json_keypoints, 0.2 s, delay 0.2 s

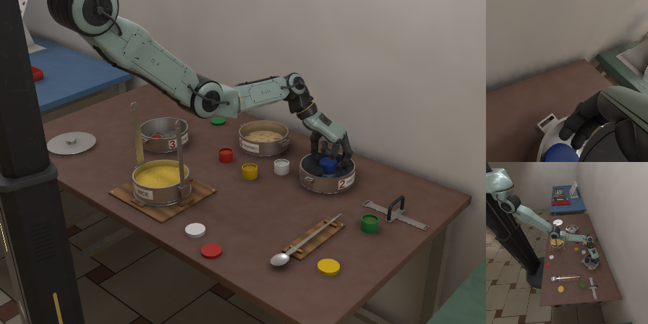R 783 26 53, 3 4 -100, 56 -83 -2, 58, tips 19 17 149, 31 94 150, 8 94 150, -13 49 72. Base. Camera -310 -1288 999, 45 75 -49, 85 -52 -2
{"arm": {"points": [779.1, 20.9, 172.6, 760.6, 58.2, 53.5, 804.7, -6.5, 52.1], "thumb": [19.1, 16.7, 148.9], "index": [30.7, 94.3, 150.3], "middle": [7.7, 94.0, 149.7], "ring": [-13.2, 49.4, 72.0]}, "base": [0.0, 0.0, 0.000]}

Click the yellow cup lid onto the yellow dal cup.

{"arm": {"points": [779.2, 21.3, 207.5, 760.9, 58.2, 88.3, 804.5, -5.7, 87.0], "thumb": [19.6, 17.3, 148.9], "index": [30.7, 94.8, 150.3], "middle": [7.7, 94.2, 149.7], "ring": [-13.2, 48.5, 79.0]}}
